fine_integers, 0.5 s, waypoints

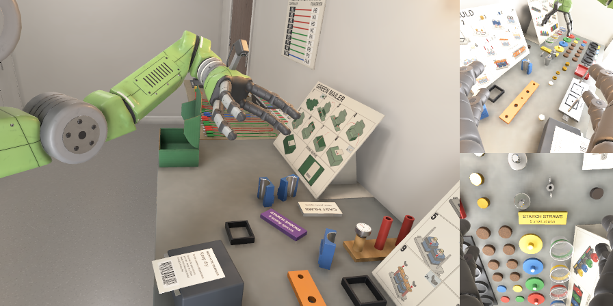R 641 -271 1040, -1 0 -100, 100 -2 -1, 126, tips 18 -82 142, 18 81 142, -18 82 142, -18 -82 142. L 483 268 1176, 44 -84 -32, -86 -50 14, 120, tips 18 68 147, 18 -68 147, -18 -68 147, -18 68 147. Base. Camera 320 -233 1353, 19 89 -41, 98 -18 7
64146,-27076,103962,-22432,-21894,121,12610,1835,-8199,14167,1842,8132,14233,-1842,8182,14203,-1842,-8160,14213,48290,26797,117647,18822,-9638,12362,12038,1831,6804,14664,1842,-6834,14694,-1842,-6798,14669,-1842,6843,14666,0,0,0

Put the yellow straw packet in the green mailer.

64100,-27062,103993,-22448,-21910,132,12610,1835,-8190,14172,1842,8168,14216,-1842,8196,14236,-1842,-8114,14213,48234,26819,117668,18811,-9631,12371,12059,1832,6851,14671,1842,-6827,14701,-1842,-6754,14667,-1842,6835,14673,830,-3030,-13
